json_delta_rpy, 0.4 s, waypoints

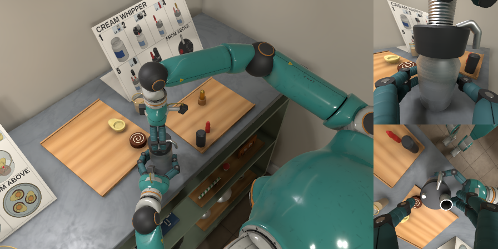R 476 121 164, 1 0 -100, -78 63 0, 80, tips 0 -49 145, 12 48 147, -12 48 146. L 476 127 55, 65 -73 -19, -75 -67 0, 65, tips 0 44 145, 12 -38 147, -12 -38 146. Base. Camera -25 463 963, 47 -42 -78, -67 -74 -1

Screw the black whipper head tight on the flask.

{"right": {"position": {"x": 0.2, "y": 0.3, "z": 0.3}, "rotation": {"roll": -0.2, "pitch": 0.2, "yaw": 52.1}, "thumb": {"thumb_x": 0.0, "thumb_y": -0.2, "thumb_z": 0.0}, "index": {"index_x": 0.0, "index_y": 0.9, "index_z": -0.1}, "middle": {"middle_x": 0.0, "middle_y": 0.4, "middle_z": 0.0}}, "left": {"position": {"x": 0.2, "y": 0.3, "z": -0.7}, "rotation": {"roll": 0.0, "pitch": 0.1, "yaw": 0.0}, "grip": 0.40, "thumb": {"thumb_x": 0.0, "thumb_y": -28.3, "thumb_z": -5.3}, "index": {"index_x": 0.0, "index_y": 21.7, "index_z": -4.3}, "middle": {"middle_x": 0.0, "middle_y": 22.9, "middle_z": -4.9}}, "base": {"forward": -0.1, "left": -0.1, "turn_left": 0.0}}
